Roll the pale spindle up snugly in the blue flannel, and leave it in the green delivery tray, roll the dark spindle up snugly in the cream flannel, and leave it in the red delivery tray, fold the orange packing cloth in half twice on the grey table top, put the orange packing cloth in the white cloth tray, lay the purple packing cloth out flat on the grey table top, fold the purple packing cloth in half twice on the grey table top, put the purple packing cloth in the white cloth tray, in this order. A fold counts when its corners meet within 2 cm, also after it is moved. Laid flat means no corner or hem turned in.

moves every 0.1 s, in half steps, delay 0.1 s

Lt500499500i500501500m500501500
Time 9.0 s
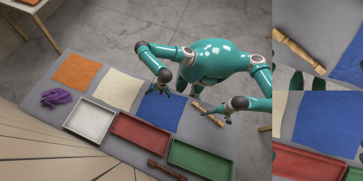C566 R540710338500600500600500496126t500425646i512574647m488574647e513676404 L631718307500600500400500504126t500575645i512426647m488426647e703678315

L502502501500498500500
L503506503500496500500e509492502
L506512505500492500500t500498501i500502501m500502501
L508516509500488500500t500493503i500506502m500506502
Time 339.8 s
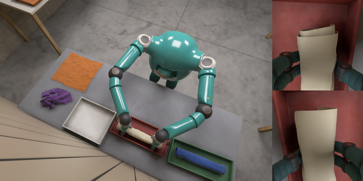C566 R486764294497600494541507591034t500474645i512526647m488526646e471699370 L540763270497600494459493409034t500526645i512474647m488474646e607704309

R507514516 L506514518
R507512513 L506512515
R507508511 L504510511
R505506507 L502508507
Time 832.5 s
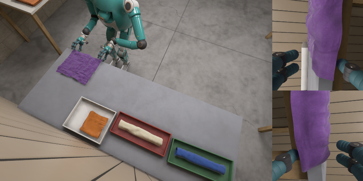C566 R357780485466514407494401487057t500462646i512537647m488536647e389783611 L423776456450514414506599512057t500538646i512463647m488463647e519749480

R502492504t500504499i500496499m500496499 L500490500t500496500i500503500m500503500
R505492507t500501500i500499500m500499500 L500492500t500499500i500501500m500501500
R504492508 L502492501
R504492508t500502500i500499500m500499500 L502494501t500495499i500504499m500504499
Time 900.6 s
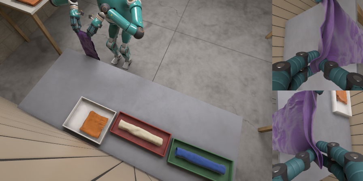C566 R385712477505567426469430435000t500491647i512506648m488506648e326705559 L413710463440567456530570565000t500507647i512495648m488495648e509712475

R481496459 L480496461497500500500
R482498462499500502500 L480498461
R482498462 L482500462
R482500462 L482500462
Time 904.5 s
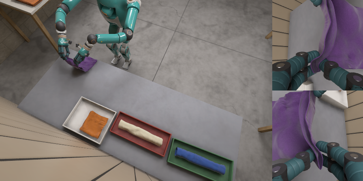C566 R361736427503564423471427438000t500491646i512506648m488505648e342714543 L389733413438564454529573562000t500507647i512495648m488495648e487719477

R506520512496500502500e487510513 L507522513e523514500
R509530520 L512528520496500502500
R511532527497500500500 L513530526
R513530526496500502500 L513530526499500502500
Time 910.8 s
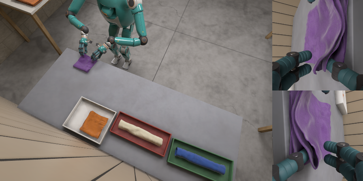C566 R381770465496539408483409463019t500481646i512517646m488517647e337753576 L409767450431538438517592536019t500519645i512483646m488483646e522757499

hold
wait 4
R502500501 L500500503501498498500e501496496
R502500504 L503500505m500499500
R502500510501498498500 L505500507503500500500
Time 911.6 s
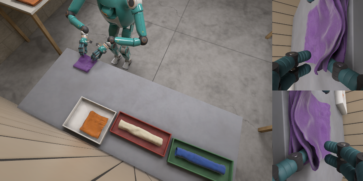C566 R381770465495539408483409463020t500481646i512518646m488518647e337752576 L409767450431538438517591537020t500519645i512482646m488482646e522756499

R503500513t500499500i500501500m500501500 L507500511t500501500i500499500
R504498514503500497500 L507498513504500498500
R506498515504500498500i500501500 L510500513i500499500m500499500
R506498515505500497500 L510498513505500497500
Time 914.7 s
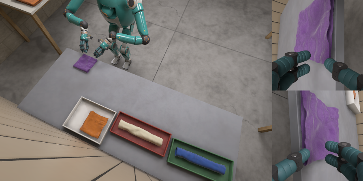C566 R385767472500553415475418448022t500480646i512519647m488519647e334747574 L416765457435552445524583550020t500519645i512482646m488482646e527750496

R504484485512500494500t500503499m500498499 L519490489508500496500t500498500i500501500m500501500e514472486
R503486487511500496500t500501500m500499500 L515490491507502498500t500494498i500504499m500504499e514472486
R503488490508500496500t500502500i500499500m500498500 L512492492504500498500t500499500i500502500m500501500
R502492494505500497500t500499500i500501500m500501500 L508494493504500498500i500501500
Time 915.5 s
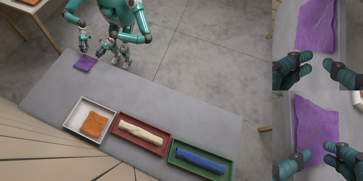C566 R386762468503562422471426440016t500483645i512516646m488517647e335742566 L421762454436558449526579556015t500516645i512484646m488484647e531743492

R498500499
R497500495503500500500 L493500497501500498500
R495500491504500498500m500498499 L486500492504500498500
R491500485507500498500t500503499i500498499m500496498 L479500488508500496500t500497499i500503499m500503499
R489502481508500496500t500502500i500498500m500498499 L473502483511500496500t500499500i500502500m500502500
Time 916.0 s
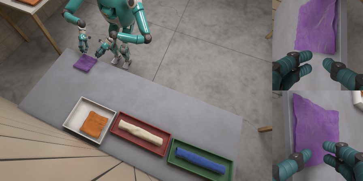C566 R386762467503563423470427439016t500483645i512516646m488516647e335741565 L420761454436559450527578557015t500516645i512484646m488484647e529743491

R488502477511500496500t500502500m500498500 L469500478512500494500t500498499i500502499m500502499
R487504474511498496500t500501501 L468502476513500493500t500499501i500501501m500501501
R489502476512498494500t500502500i500499500m500499500 L468502479515500491500t500498500i500501500m500501500
R489504478512500494500t500502500i500498500m500499500e502478481 L471502482515500491500t500499501i500502501m500502501
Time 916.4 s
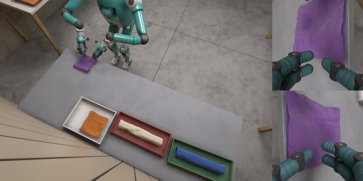C566 R383763462505569428469432433012t500485645i512514646m488513646e335738562 L413762449439565456530571564011t500514645i512486646m488486646e521741487

R489504481512500494500t500502499m500498499 L473502483513500493500t500498499i500502499m500502499
R490506484512500494500t500501500i500498500m500499500 L477504484513500493500t500499500i500502500m500502500
R491510485512500494500t500502500m500499500 L480506486516500493500t500497499i500502499m500502499
R494510485511500496500t500501501m500499501 L482506488513500493500t500499501i500501501m500501501
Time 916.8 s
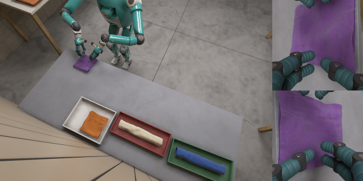C566 R381764458509575434466440427008t500487645i512512646m488512646e336734558 L408763446443573463534562571008t500513645i512488646m488488646e512738483

R496510489508500496500t500502500i500498500m500499500 L485508490511500493500t500498500i500502500m500502500
R496514492507500498500t500500501i500499500m500499500 L489512491508500496500t500501500i500499500m500499500
R497520495504500498500 L492518494504500498500t500501500i500501500m500501500
R498524496 L495524496i500500501m500499500
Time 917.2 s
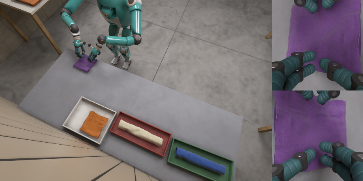C566 R380767456511579440464446424005t500488645i512511646m488511646e338733555 L404765444446579470536554576005t500511645i512489646m488489646e506736482

R498522496 L497520497i500500501
R500514497t500500499 L498514499
L498508499i500500499
hold
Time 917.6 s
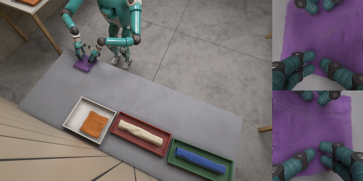C566 R380771455511579440464447423006t500488646i512511646m488511646e339735555 L404769443446579470536553576006t500512645i512489647m488489646e505738482

L500500500m500501500
hold
R499502502
hold
R500502500 L500502500
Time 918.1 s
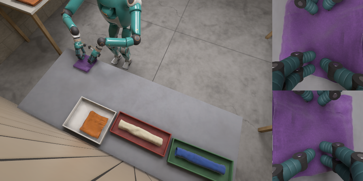C566 R379772455511579440464447423006t500488645i512511646m488511646e339735555 L403770443446579470536553576006t500512645i512489646m488489646e505738483

R500502500
R500504500 L500504500503500500500
R500506500 L500504500
R500506500 L500504500
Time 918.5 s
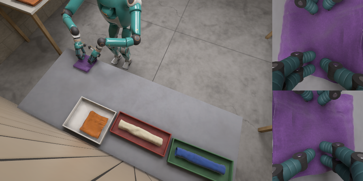C566 R379772455511579440464447423006t500488645i512511646m488511646e339736555 L403770443446579471536553577006t500512645i512489646m488489646e505738483

R500506500 L500506500
R500504500 L500506500
R500504500 L500504500
R500504500 L500504500
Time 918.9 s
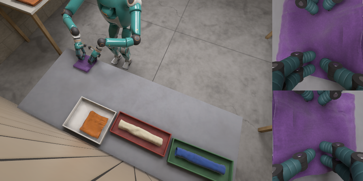C566 R379773455511579440464447423005t500488645i512511646m488511646e339736556 L403771443446579471536553577005t500512645i512489646m488489646e504738483

Rt500500501 Lt500501501
Rt500499501
hold
Rt500498501
Lt500502501
Lt500503501
R498504499t500497501
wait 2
Rt500496502 L500504500t500503502
R498506499
Lt500504502
Rt500496502
hold
Rt500495502 Lt500505501
hold
R500506500 L500504500
R500506503t500494502 L502504501t500505502
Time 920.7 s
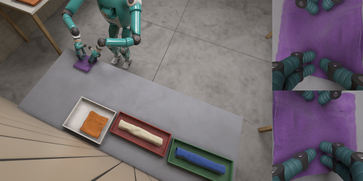C566 R379773456511579440464447423004t500489645i512511646m488511646e339736556 L404771443446579471536553577005t500511645i512489646m488489646e505739483

R502506504 L503504505
R504506508 L505504509t500506502
R504506511t500493502 L506504512
R504506511 L506504512t500506502
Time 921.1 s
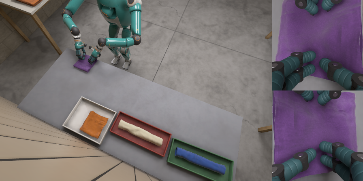C566 R380773457511579440464447423004t500489645i512511646m488511646e339737556 L404771444446579471536553577005t500511645i512489646m488489646e505739483

R504506511 L506504512
R506506512 L507504513
R506504512t500492502 L507504513
R506504512t500492503 L506504512e510498500
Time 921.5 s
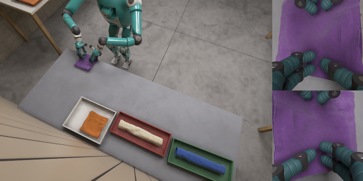C566 R381773459511579440464447424004t500489645i512511646m488511646e338737558 L405771447446579471536553577005t500512645i512489646m488489646e507740484

R506506512 L506504512
R507506511 L506504512
R507506511 L506504512
R505506509 L505504509t500506502
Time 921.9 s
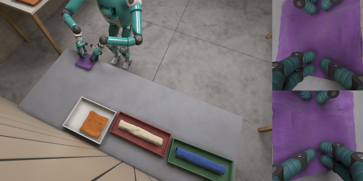C566 R382773461511579440464446424005t500488645i512511646m488511646e338738559 L406771449446579471536553577006t500512645i512489646m488489646e509739484

R504506508 L504504508
L502504507
R500508503 L502504504
hold
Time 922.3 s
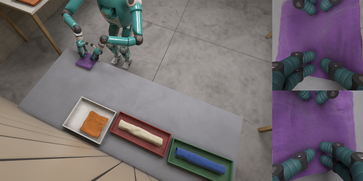C566 R383773462511579440464447423006t500488646i512511646m488511646e337738559 L407771451446579471536553577006t500512645i512489646m488489646e510740484

R500506503
hold
Rt500492502i500501500 Lm500499500
R500498500 L500496500
R498486499t500490502i500502500m500502500 L500486497t500507502i500498500m500498500
R497474497 L498472496t500507502
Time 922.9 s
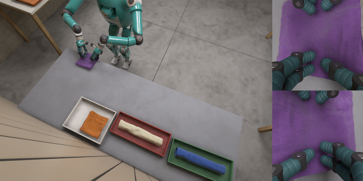C566 R383772462511579440464447423009t500485646i512511646m488511646e337738559 L407770451446579471536552577008t500514646i512489646m488489646e510740484

R500466497t500493501i500503500m500504500 L497464497499500502500i500496500m500497500
R502470501493502502500t500502499 L500470503492500504500t500499499m500497500
R502480507485502506500t500502498i500505500m500505500e488498511 L505482507487500507500t500499498i500496500m500496500
R505492519480500509500t500503498 L511492514482500509500t500500498i500497500m500496500
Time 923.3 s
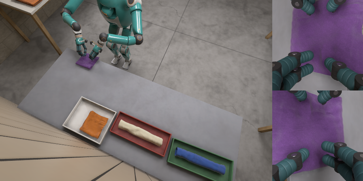C566 R383767462510578439464445424018t500478647i512514646m488514646e336736558 L407764451446578469536555576016t500519647i512486646m488486646e510737483

R510494529478500511500t500499499i500505500m500505500 L515494523478500511500t500502499i500496500m500496500
R513496538478500511500t500498500 L520494532476500511500t500503500i500496500m500496500
R516498541477500510500t500496500i500505500m500504500 L522498536476500511500t500504500i500496500m500496500
R516500544477500510500t500496500m500504500 L523500539477500512500t500504500i500495500m500495500
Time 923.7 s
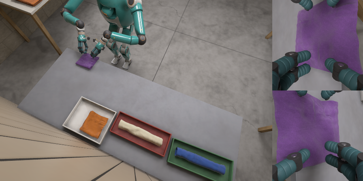C566 R384765467505568427469432434022t500480645i512519646m488519646e334739565 L410762455440568458531568566021t500520646i512482646m488482646e517741486

R514500543478502511500t500496500i500504500m500504500 L523500539478500511500t500504500e539524529
R514500540477502512500t500496500i500504500m500504500 L521500535477500510500t500504500i500495500m500495500e536524529
R515502533476500511500t500496500i500504500m500504500 L517502529476500511500t500504500m500496500e530528532
R513506526477500510500t500496500i500505500m500505500 L514506524478500511500t500505500i500495500m500495500
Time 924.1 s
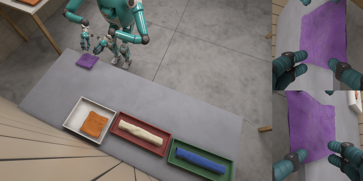C566 R388764477499553415476418449032t500474646i512524646m488524646e333746573 L415762464435553446525582551032t500525646i512476646m488476647e525747492

R509508520480500509500t500496500i500504500 L509508520481500511500
R508514519480500509500t500495500i500505500m500505500 L508514519481498511500t500505500i500495500m500495500
R508522519480502509500i500504500 L508520519480500509500
R507528516480502509500t500495500i500505500m500505500 L509528518480500509500t500505500i500495500m500495500
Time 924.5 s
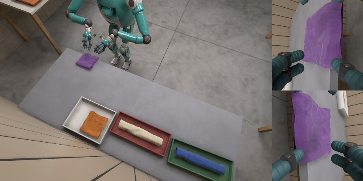C566 R390766482496539408482409462043t500469646i512529646m488529646e335753580 L417764468431540439518591538042t500531646i512471646m488471647e530754500

R509532515480500509500i500504500e517530537 L509532515481500511500
R504536514480500509500t500495500i500505500m500505500 L507536513480500512500t500505500i500495500m500495500
R504538514481500508500 L506538512480498509500
R504540511482500509500t500496500i500504500m500505500 L505540509482498509500t500505500i500495500m500495500
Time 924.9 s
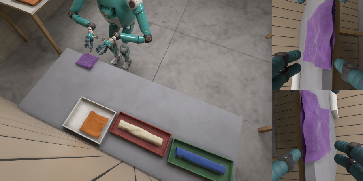C566 R392773485493525403488404476053t500464646i512534646m488534646e339760589 L419771471429525434511596524052t500535646i512466646m488466647e534762512

R505536507485500509500t500496500i500504500 L504534508484500507500
R502528504488502506500m500503500 L503526505488500506500t500503500i500496500m500497500
R500518503492500504500 L503518503492500504500i500498500m500498500e500514526
R499510502496500502500 L500512500e501506511
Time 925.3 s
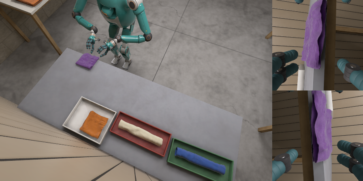C566 R393779487492516402493401485060t500461646i512538646m488538646e344766596 L420777473428515432507599515060t500539646i512462646m488462647e535769524

L500504500497500500500e500502503
L500500500
hold
hold
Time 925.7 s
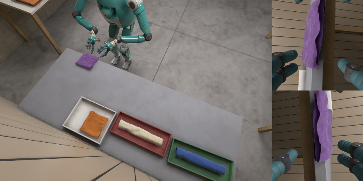C566 R393780487492514401494401487061t500460646i512539646m488538646e345767597 L420778473428513432506599512061t500540646i512462646m488461647e535770526

hold
R498500496 L498498496
R496498492 L496498492
R493498487 L494496488
R491498482e493490487 L493496484502500501500
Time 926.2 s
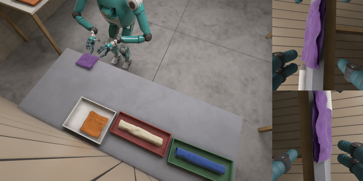C566 R392780486492514401494401487061t500460646i512539646m488538646e344767596 L419778472428513432506599512061t500540646i512462646m488461647e535770525

R488496480e493490484 L491494480
R488496477e493490484 L489492478t500499500i500501500m500501500
R486498479 L491494480
R489496481499500502500 L491494482
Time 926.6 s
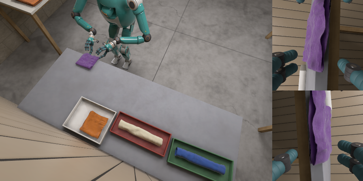C566 R390780482492514401494401487061t500460646i512539646m488538646e343765593 L417777468428513432506599513061t500540646i512462646m488461647e533769522

R493498487 L493496487
R495498491 L495496491
hold
R498500499
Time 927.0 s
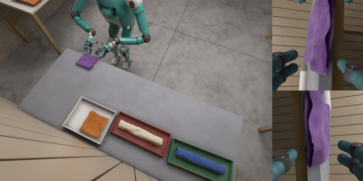C566 R388779478492513401494401487061t500460646i512539646m488538646e343764591 L416775465428513432506599513060t500539646i512462646m488462647e531768519

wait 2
R500500497 L498502499
R498500493 L498500496
R498500490498498499500 L498500493
R495500491 L498500493
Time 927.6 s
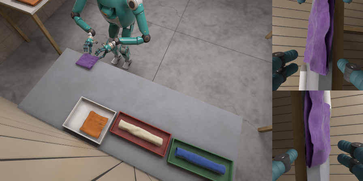C566 R387779478492513401494401487061t500460646i512539646m488538646e343764590 L416775464428513432506599513060t500539646i512462646m488462647e531768519

R493500489500500500500 L495500493
R494500488 L495500493
R496500489 L496500492
R496500489 L496500492
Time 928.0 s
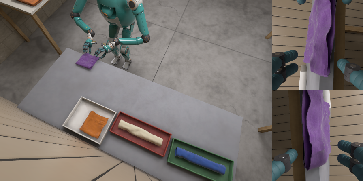C566 R386779475493513401494401488061t500460646i512539646m488538646e343764589 L415776463428513432506599513060t500539646i512462646m488462647e530768518

R495500491 L496500492
R495500491 L496500492
R495500491 L496500492
R498500490 L496500492
